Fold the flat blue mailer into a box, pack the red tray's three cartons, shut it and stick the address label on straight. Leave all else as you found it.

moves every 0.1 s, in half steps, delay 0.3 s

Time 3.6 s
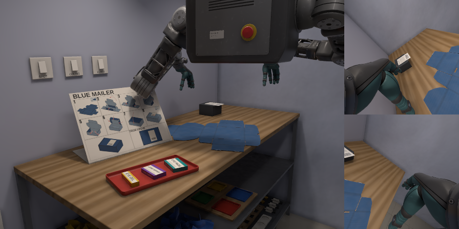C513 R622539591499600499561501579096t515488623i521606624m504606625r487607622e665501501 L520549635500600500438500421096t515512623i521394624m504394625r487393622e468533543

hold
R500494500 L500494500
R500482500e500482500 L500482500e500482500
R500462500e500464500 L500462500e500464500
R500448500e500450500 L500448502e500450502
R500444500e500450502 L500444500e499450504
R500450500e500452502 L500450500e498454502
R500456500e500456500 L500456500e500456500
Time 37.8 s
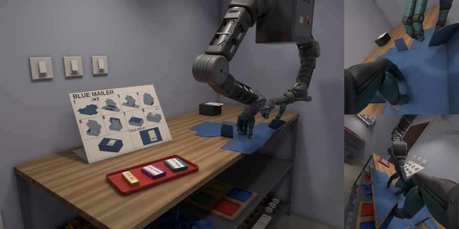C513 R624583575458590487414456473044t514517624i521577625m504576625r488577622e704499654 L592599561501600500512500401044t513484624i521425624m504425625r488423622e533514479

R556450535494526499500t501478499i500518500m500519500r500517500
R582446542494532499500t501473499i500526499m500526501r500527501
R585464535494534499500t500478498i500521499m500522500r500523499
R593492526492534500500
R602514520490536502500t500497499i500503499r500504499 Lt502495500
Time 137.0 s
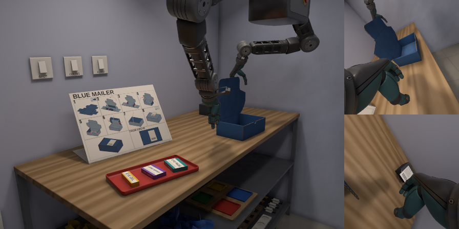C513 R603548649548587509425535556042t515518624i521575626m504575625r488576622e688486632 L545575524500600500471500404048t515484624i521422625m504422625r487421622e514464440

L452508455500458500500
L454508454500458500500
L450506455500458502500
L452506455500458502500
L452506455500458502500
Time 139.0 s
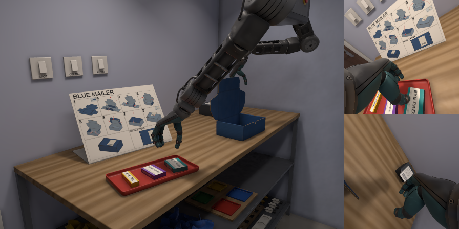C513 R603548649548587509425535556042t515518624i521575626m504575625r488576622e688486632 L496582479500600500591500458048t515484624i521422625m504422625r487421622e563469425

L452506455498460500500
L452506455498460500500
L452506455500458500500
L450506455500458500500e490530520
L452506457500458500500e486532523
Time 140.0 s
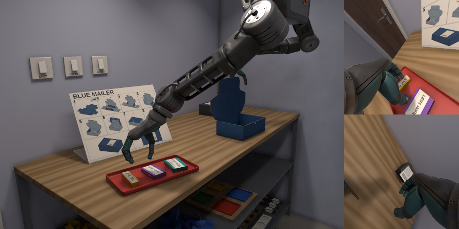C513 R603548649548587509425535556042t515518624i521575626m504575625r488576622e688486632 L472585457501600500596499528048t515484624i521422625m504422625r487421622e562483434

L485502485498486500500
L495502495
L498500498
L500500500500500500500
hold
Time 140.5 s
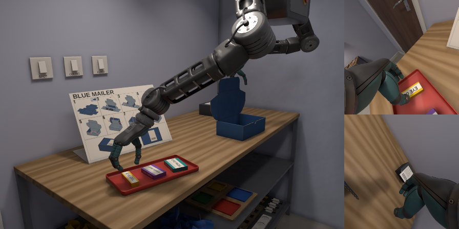C513 R603548649548587509425535556042t515518624i521575626m504575625r488576622e688486632 L463586449500600500586500551048t515484624i521422625m504422625r487421622e557489439

hold
L510500500498484500500t500511500i500489500m500489500r500489500
L521500502496470501500t500523500i500477500m500477500r500480500
L528502506494460501500t500523500i500477500m500475500r500477500
L528502506492460502500t500517498m500483500
L526502505492460502500i500494499r500492499
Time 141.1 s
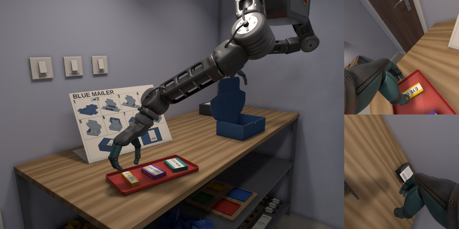C513 R603548649548587509425535556042t515518624i521575626m504575625r488576622e688486632 L463586449500600499584500554053t515487624i521419625m504419625r487419622e558490440

L525502503494460501500r500496500
L525502503494460501500
L526502505494462499500r500499500
L527502505492462500500e499522533
L527502503492460500500e497520533
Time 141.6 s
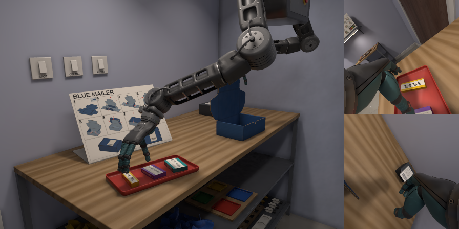C513 R603548649548587509425535556042t515518624i521575626m504575625r488576622e688486632 L470587450500600494560505580096t515512623i521395624m504394626r487394622e563498450

L525502503494460501500e495520536
L526502505494460501500e494518538
L526502505494462499500
L526502505494462499500
L525502503494460501500
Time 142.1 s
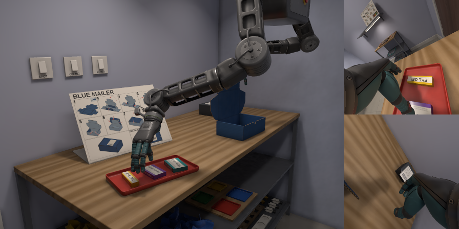C513 R603548649548587509425535556042t515518624i521575626m504575625r488576622e688486632 L476587450502599489530510595096t515512623i521395625m504394626r487393622e564504459

L527502503492460502500
L525502503492460502500
L526502505494462499500
L526502505494462499500
L525502503494460499500
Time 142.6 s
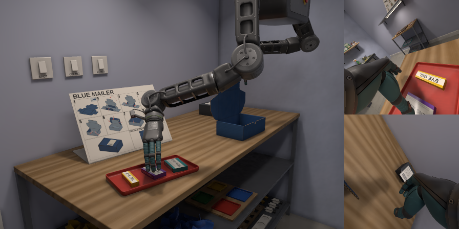C513 R603548649548587509425535556042t515518624i521575626m504575625r488576622e688486632 L483587451505599485496515599096t515512623i521395625m504394626r487393622e562508468

L525502503494460501500
L523500503494460501500
L525502503494462499500
L523504503494464499500
L519508502494470501500
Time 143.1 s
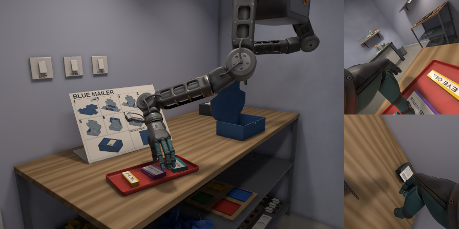C513 R603548649548587509425535556042t515518624i521575626m504575625r488576622e688486632 L489588452511598482463520591096t515512623i521395625m504394626r487393622e558510476

L515514501496478501500
L508520500498488500500
L502522502
L495516505
L490508512
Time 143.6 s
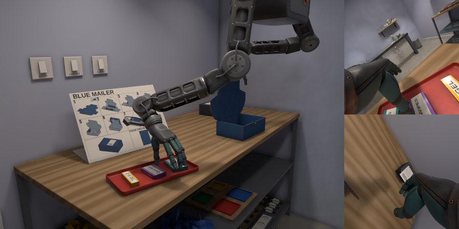C513 R603548649548587509425535556042t515518624i521575626m504575625r488576622e688486632 L494589452515597481439524576096t515512623i521395625m504394626r487393622e554511482

L489502515
L491498516
L491480516502500502500e505502495
L487460515507500505500
L480462521515500511500
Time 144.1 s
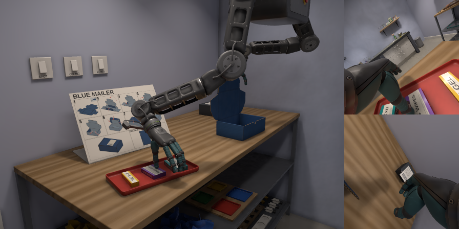C513 R603548649548587509425535556042t515518624i521575626m504575625r488576622e688486632 L493592454515597481438524575096t515511623i521395625m504394626r487393622e551511484

L474478530519502514500
L471492537520500518500
L474494532520500516500
L480496521515500511500
L490498510
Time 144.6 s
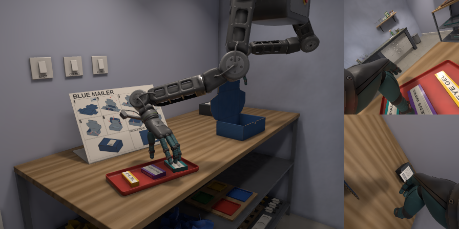C513 R603548649548587509425535556042t515518624i521575626m504575625r488576622e688486632 L489586459509599490437513576096t515512623i521395625m504394626r487393622e554512484

L495498505502500502500
L498500502500500502500
L500500500
hold
hold
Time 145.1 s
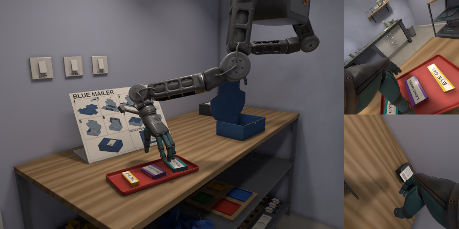C513 R603548649548587509425535556042t515518624i521575626m504575625r488576622e688486632 L485585464501600500436500577096t515512623i521395625m504394626r487393622e555512485

hold
hold
L540504498491512494500
L581510495481522488500
L609516494476528483500
L603514495476528484500e579490475
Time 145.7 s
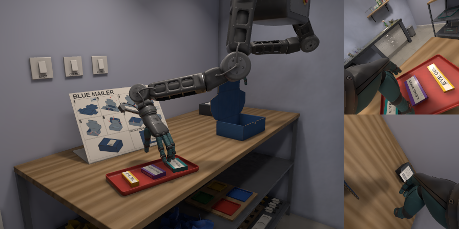C513 R603548649548587509425535556042t515518624i521575626m504575625r488576622e688486632 L485585464500600500437500577096t515512623i521395625m504394626r487393622e555512485

L579514496481524488500
L558520496486516491500
L530526498493508495500
L508526500
L492518500
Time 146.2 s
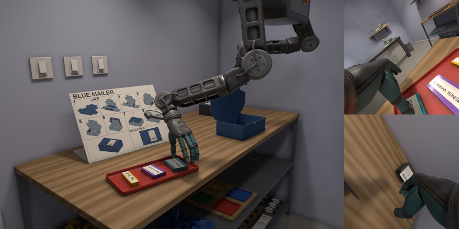C513 R603548649548587509425535556042t515518624i521575626m504575625r488576622e688486632 L508588462510598480456522587096t515512623i521395625m504394626r487393622e573511481

L478506501
L474502501
L474498503
L481480506502500502500t503501500
L487460515507500505500
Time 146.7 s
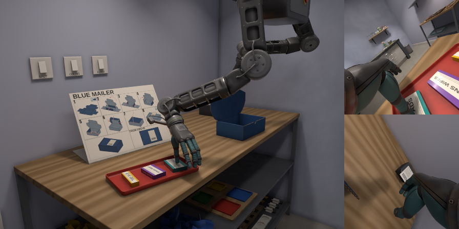C513 R603548649548587509425535556042t515518624i521575626m504575625r488576622e688486632 L508592462510597478459524588096t513512623i521395625m504394626r487393622e573511481

L488462529516500507500t501500500
L486478542522498510500
L483492546525500511500
L484494542523500512500t499500500
L490496529516500507500
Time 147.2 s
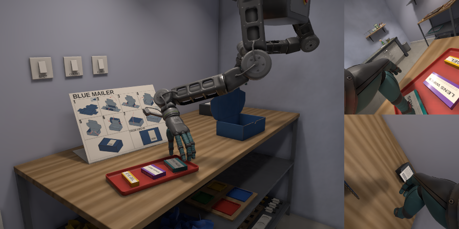C513 R603548649548587509425535556042t515518624i521575626m504575625r488576622e688486632 L504586467507599485458516589096t516512623i521395625m504394626r487393622e573511482

L495498515509500504500e504500497
hold
L500500500
hold
hold
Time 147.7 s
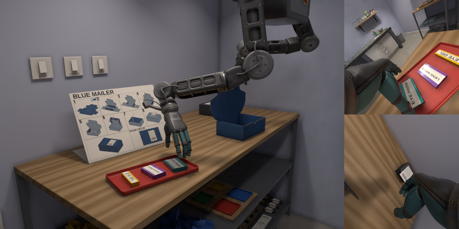C513 R603548649548587509425535556042t515518624i521575626m504575625r488576622e688486632 L501585475500600500457500590096t515512623i521395625m504394626r487393622e575511484

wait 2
L501500496498500498500
L506504478489500494500
L510510459478500490500
L512514449471500488500
L512516450473500487500
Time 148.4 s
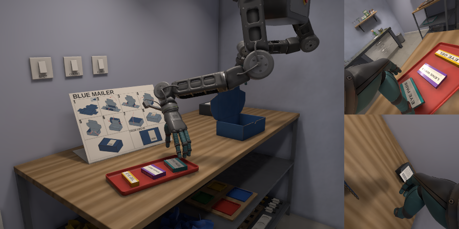C513 R603548649548587509425535556042t515518624i521575626m504575625r488576622e688486632 L501585475500600499457501590096t515512623i521395625m504394626r487393622e575511484

L510518467480500490500
L505520483
L501522496496500499500
L501522496
L506516491
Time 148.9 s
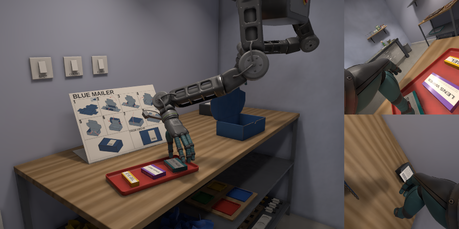C513 R603548649548587509425535556042t515518624i521575626m504575625r488576622e688486632 L504588464510597480458523588096t515512623i521395625m504394626r487393622e570512482

L509502486
L509480494504500501500
L500462510509500502500t501498501
L484462532516500507500
L475478546522500510500e508500507
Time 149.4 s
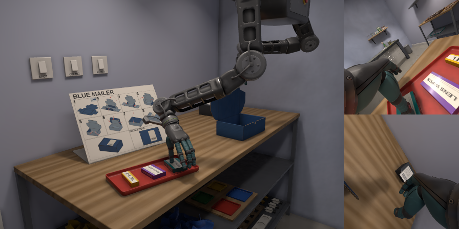C513 R603548649548587509425535556042t515518624i521575626m504575625r488576622e688486632 L505592461510597478459524588096t514514622i521395625m504394626r487393622e570512482

L474490550525500511500e504502509
L477494546523500512500e504502511
L484496532516500509500
L492498518509500504500
L497500507
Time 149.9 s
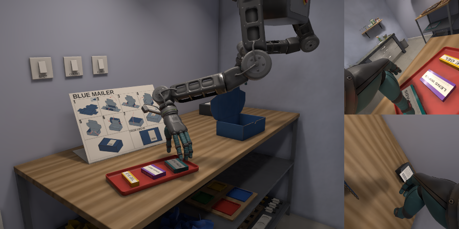C513 R603548649548587509425535556042t515518624i521575626m504575625r488576622e688486632 L501586470504600492458509590096t515512623i521395625m504394626r487393622e573511482

hold
hold
L486502491500516500500t500494501i500505501m500506500r500506500e495496475
L472502481500532500500t500488501i500512501m500512500r500512500e483488440
L462502473500540500500t500486501m500511500r500512500e474480414
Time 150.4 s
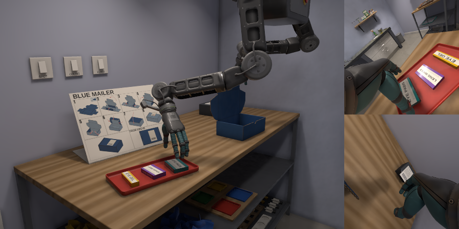C513 R603548649548587509425535556042t515518624i521575626m504575625r488576622e688486632 L499585474500600500457500590096t515512623i521395625m504394626r487393622e574512484

L464502473500540500500i500507499m500511500r500512500e475478421
L465504477500542500500i500508499m500512500r500512500e482480441
L465506479500542500500i500510500m500512500r500512500e493486465
L465504477500540500500t500498498i500511500m500511500r500505500e496488470
L464504475500540502500t500492500i500505500m500505500r500505500
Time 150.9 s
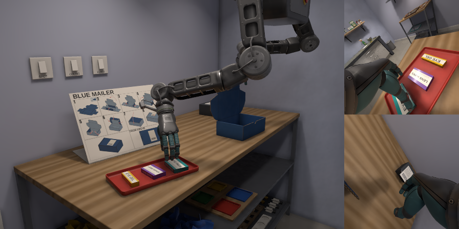C513 R603548649548587509425535556042t515518624i521575626m504575625r488576622e688486632 L492586470500600500480500598076t515498626i521408626m504407626r487407622e569509470

L464502475500540502500t500489500i500504500m500503500
L465504477500542500500t500497500i500503500m500502500r500503500
L463504477500542500500t500498500i500502500m500501500
L463504477500540500500t500499500i500502500m500501500
L465504477500540500500t500493499i500503499m500502499
